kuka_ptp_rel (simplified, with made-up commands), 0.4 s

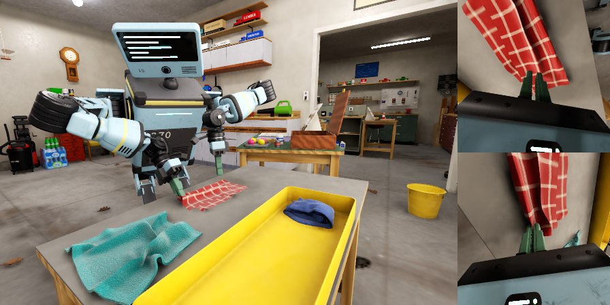R joints 126 34 -121 133 29 -67 8, 459 -95 18, 57 21 -79, 74 28 61, 2. L joints 139 22 -113 114 90 -71 -22, 455 68 76, 10 3 -99, -92 39 -9, 8. Torso joints 295. Base. Camera 1165 -348 302, -83 54 -18, 55 84 -2

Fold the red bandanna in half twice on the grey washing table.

R: PTP_REL {A1 -0.06, A2 -0.09, A3 0.00, A4 -0.05, A5 -0.01, A6 -0.05, A7 0.03}
R: GRIP(0.0)
L: PTP_REL {A1 -5.29, A2 -10.27, A3 3.91, A4 -21.26, A5 7.41, A6 -2.29, A7 -40.70}
L: GRIP(0.0)
